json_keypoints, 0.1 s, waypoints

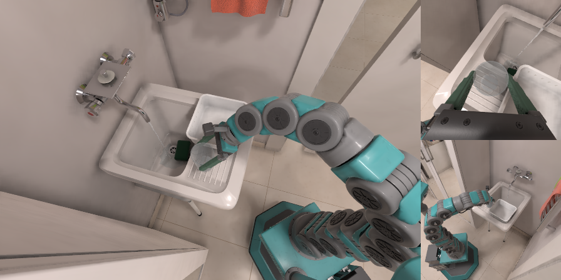R 428 275 859, 22 57 -79, 93 -36 0, 70. Camera 177 336 1466, 42 -16 -89, -47 -88 -6
{"arm": {"points": [401.5, 205.8, 954.1, 386.4, 290.7, 859.4, 470.0, 258.4, 859.5]}}

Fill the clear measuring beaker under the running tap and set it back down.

{"arm": {"points": [400.5, 205.9, 955.2, 387.3, 290.2, 860.1, 469.3, 258.8, 861.4]}}
